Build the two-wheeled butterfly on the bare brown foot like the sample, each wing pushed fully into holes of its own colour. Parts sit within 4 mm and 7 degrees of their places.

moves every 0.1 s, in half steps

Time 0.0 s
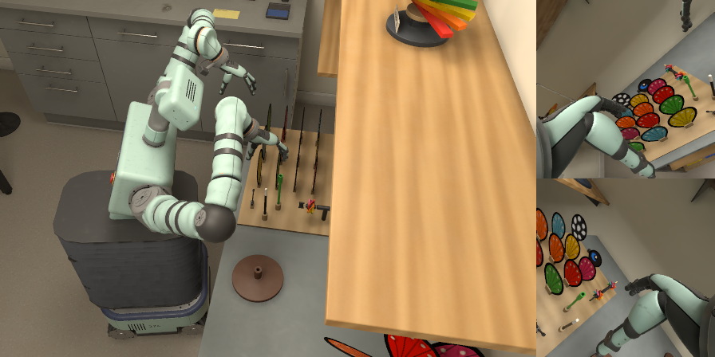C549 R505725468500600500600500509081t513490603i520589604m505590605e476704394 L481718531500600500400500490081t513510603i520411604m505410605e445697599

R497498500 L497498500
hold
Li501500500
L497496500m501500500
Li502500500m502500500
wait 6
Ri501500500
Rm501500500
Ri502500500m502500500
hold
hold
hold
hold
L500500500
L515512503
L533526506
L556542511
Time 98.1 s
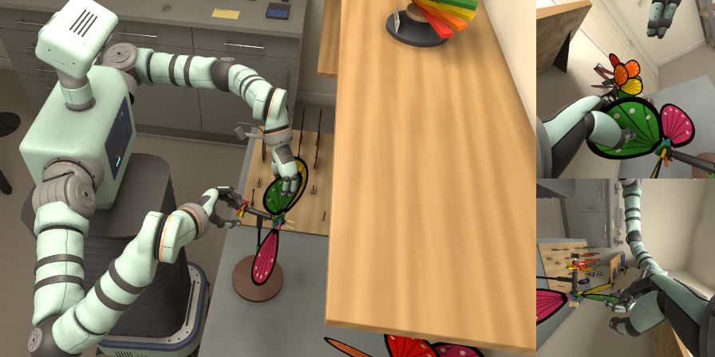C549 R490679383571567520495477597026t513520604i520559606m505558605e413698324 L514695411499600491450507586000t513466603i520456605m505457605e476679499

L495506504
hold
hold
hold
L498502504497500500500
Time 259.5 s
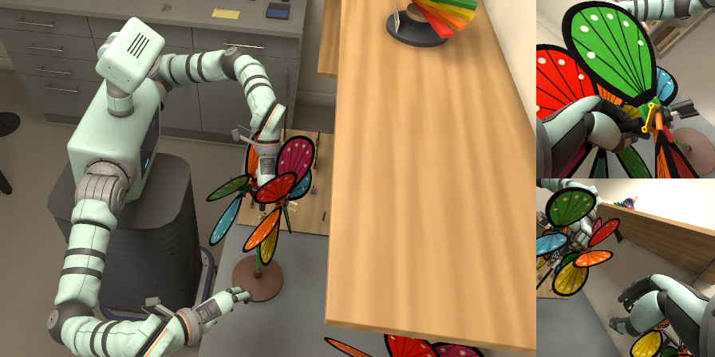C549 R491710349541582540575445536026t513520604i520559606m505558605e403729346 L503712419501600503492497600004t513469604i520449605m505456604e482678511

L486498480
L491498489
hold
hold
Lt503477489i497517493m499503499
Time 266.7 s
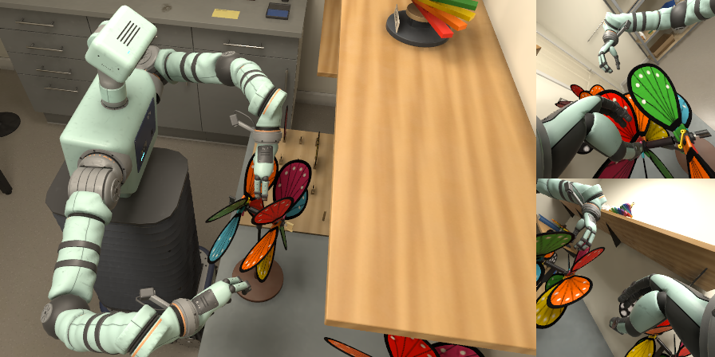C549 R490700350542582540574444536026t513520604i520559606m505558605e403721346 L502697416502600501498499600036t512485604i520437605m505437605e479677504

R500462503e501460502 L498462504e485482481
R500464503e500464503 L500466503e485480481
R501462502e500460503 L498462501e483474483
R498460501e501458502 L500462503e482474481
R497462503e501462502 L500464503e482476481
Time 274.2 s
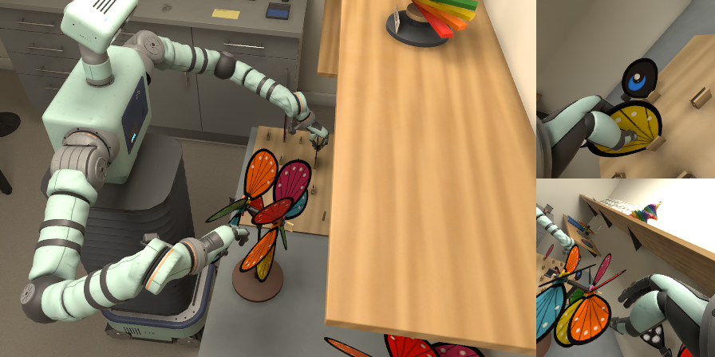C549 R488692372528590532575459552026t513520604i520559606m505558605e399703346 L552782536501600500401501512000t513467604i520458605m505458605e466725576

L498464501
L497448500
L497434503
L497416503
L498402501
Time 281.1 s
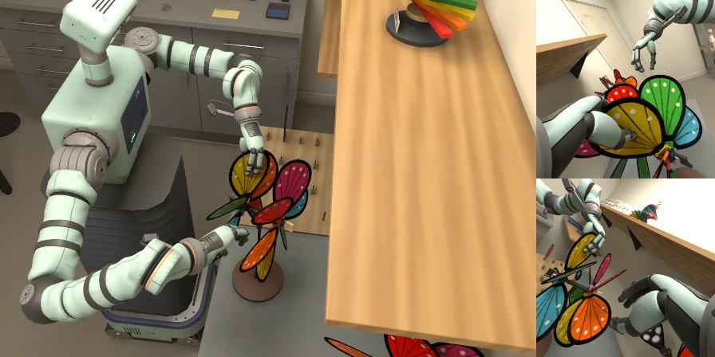C549 R487692372528590532575459552026t513520604i520559606m505558605e399703346 L494696427493594468450525583000t513466603i521458606m505457605e485694527

hold
L497500503
L497498503
hold
hold
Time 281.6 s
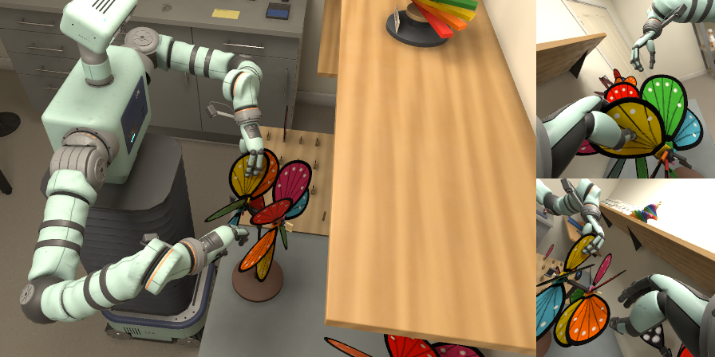C549 R487692372528590532575459552026t513520604i520559606m505558605e399703346 L494697427493594468450525583000t513466603i521458606m505457605e485694527

hold
L495494497507500496500
L490494488515500493500
L485494479520500489500
L484494477523500487500
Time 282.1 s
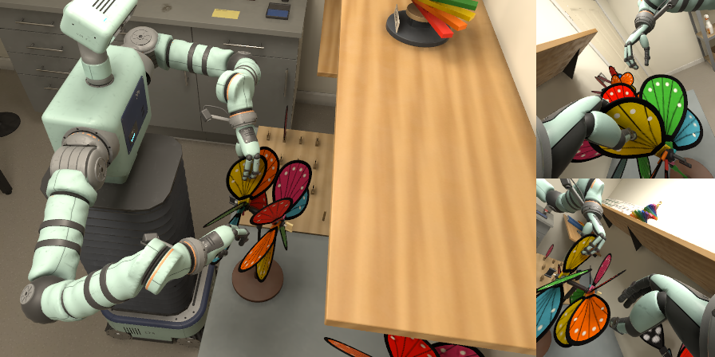C549 R487692372528590532575459552026t513520604i520559606m505558605e399703346 L493696424498597477451519585000t513466603i521458606m505457605e485688522

L486498480521500488500
L490506488516500492500
L493514495
L500520500
L503520503
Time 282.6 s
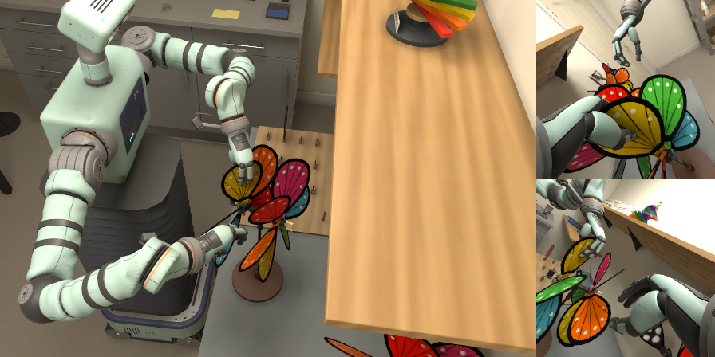C549 R487692372528590532575458552026t513520604i520559606m505558605e399703346 L490697421504599489452512587000t513466603i521458605m505458605e483683516

L504516502t510455458
L506504501
L507494502498500501500
L509494511489500506500
L511498522482500510500
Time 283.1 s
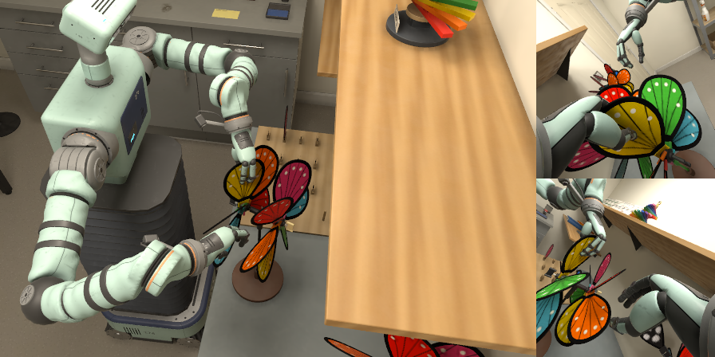C549 R488692371528590533575459552026t513520604i520559606m505558605e399703346 L492696422501599484452515586000t514466603i521458606m505458605e484684518

L511500530476500512500
L510502531475500513500
L507502525480500511500
L506502516485498507500
L502500509
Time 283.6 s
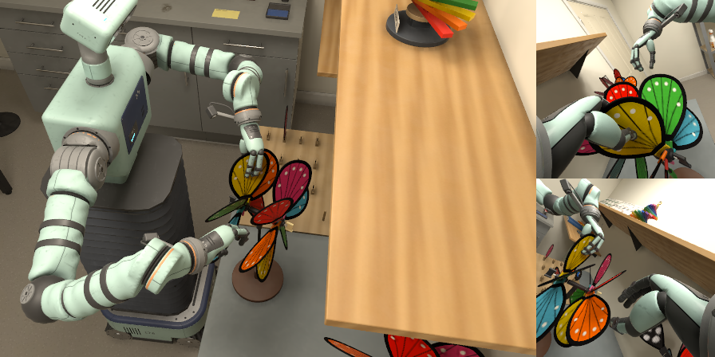C549 R487692372528590532575459552026t513520604i520559606m505558605e399703346 L494697427493594466450526582000t514466603i521458606m505457605e485695527

L498500504498500501500
hold
hold
hold
L500498503t505465477i493520489m497519487
Lt501490497i498505498m499505498
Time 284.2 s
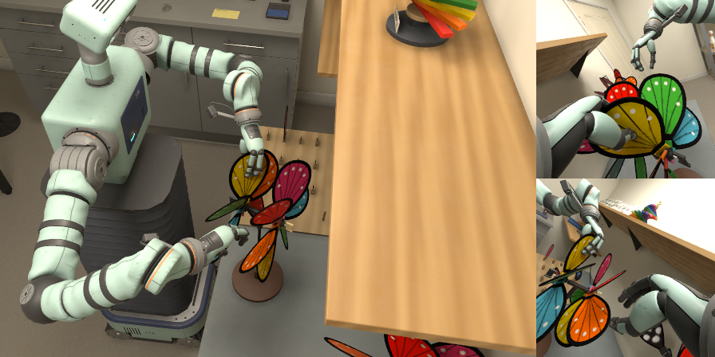C549 R487692372528590532575459552026t513520604i520559606m505558605e399703346 L495697427492594466450525583000t514466603i521457606m506457605e485695528

Lt500501500i500499500m500499500
Lt500501500i500499500m500499500
Lt500501499i500498500m500498499
Lt500501499i500498499m500498499
L497496503t500505499i501492499m500492499
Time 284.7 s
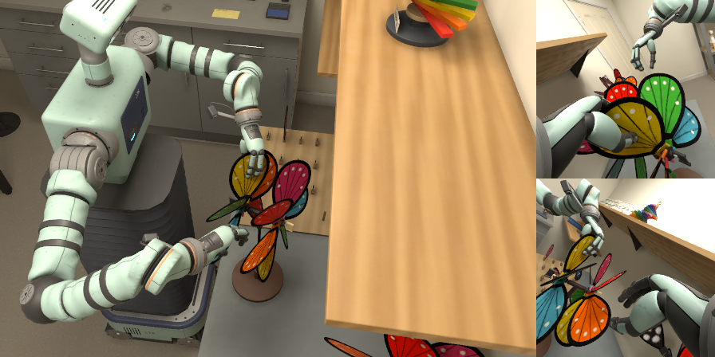C549 R487692372528590532575459552026t513520604i520559606m505558605e399703346 L495697427492594467450525583002t513470603i521455606m505455605e485695528

Lt500512500i500486499m500487500
Lt500511501i499488500
Lt499506501
hold
hold
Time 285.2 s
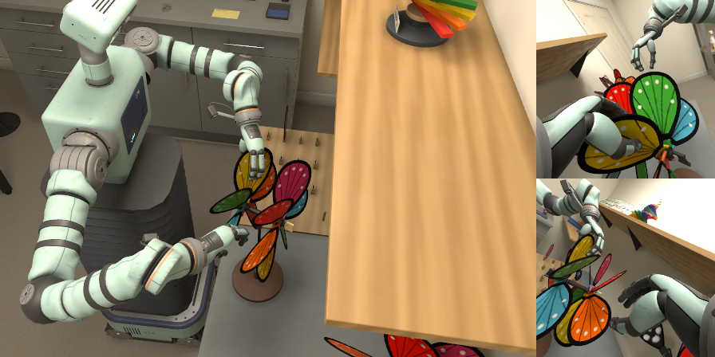C549 R487692372528590532575459552026t513520604i520559606m505558605e399703346 L494697427492594467450525583026t513480604i520441605m505442605e485695528

hold
L500494503
L499490506
L499482506
L501474507
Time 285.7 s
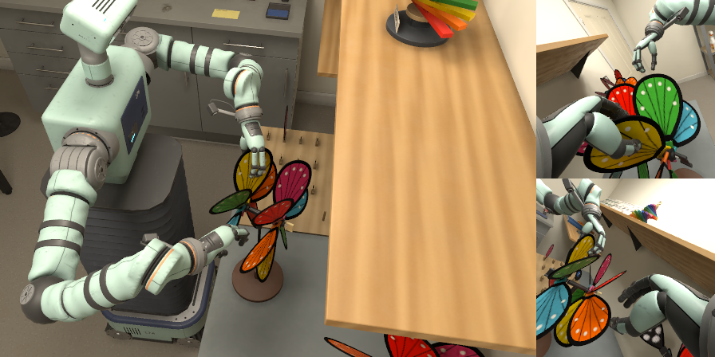C549 R487692372528590532575459552026t513520604i520559606m505558605e399703346 L495695428492594467450525583026t512480604i520441605m505442605e485694528

L502462512
L503448513
L504438515
L508432519e500464497
L513430531
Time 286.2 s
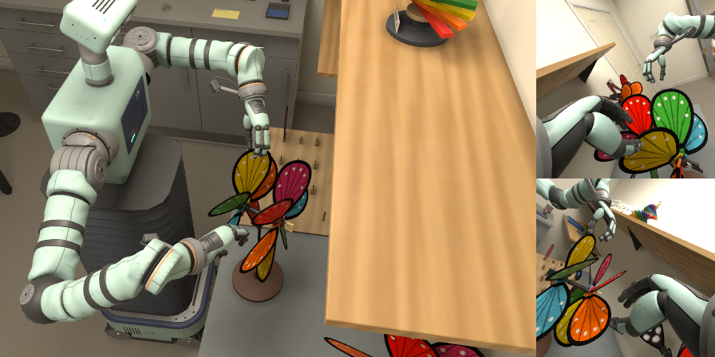C549 R487692372528590532575459552026t513520604i520559606m505558605e399703346 L497682431493594467450525583026t512480604i520441605m505442605e486685529

L520440546
L531472570
L541504591
L541522598500498500500
L536532597503494500500
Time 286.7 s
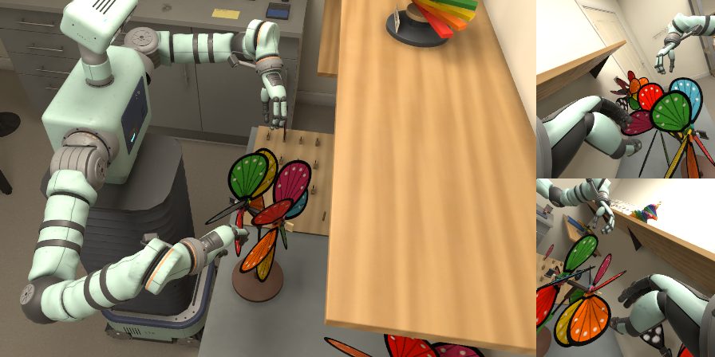C549 R488692372528590532575459552026t513520604i520559606m505558605e399703346 L507678453493594466449526582026t512480604i520441605m505442605e486685543

L526538595504488502500
L518544591507484502500e484534575
L511548592510482502500e480534571
L508550592510480502500e474530573
L509554593510478502500
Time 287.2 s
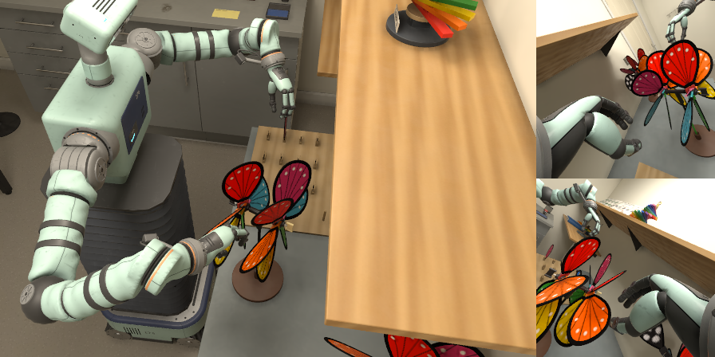C549 R487692371528590533575458552026t513520604i520559606m505558605e399703346 L512692478497596472435520573026t512480604i520441605m505442605e481694565

L509554593510478502500
L508552592508478504500
L510552590510478502500
L510552590510478502500
L507552590510478502500e452526555
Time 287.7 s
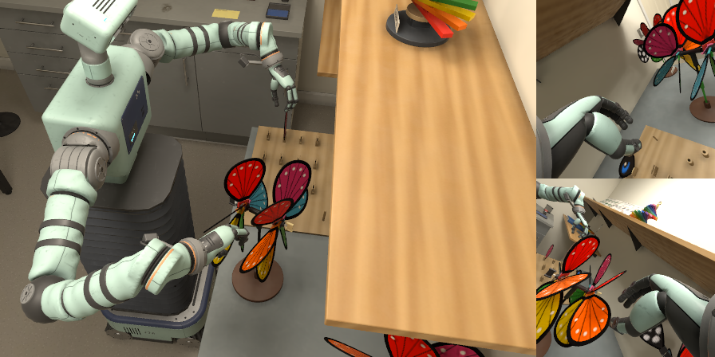C549 R487692372528590532575459552026t513520604i520559606m505558605e399703346 L516707504500598479420513559026t512480604i520441605m505442605e469700585

L508552592508478501500e449524552
L508554592508478501500e447516549
L508554592510478502500
L510552590510478502500
L510552590510478502500
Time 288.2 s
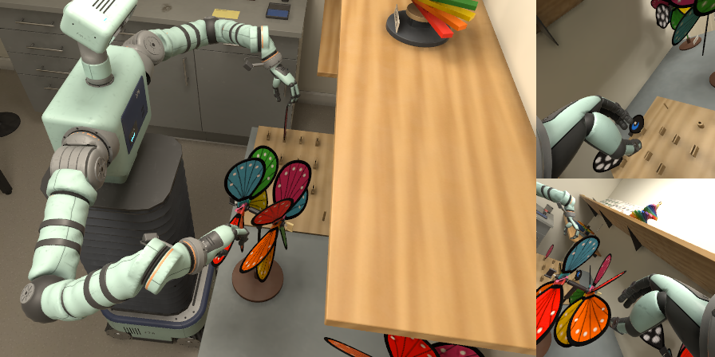C549 R487692372528590532575459552026t513520604i520559606m505558605e399703346 L519723529502599487409507542026t512480604i520441605m505442605e454705599

L510552590510478502500
L508554589508478501500e453512525
L508554589508478501500e455516521
L510554590510478502500
L508554589510480502500
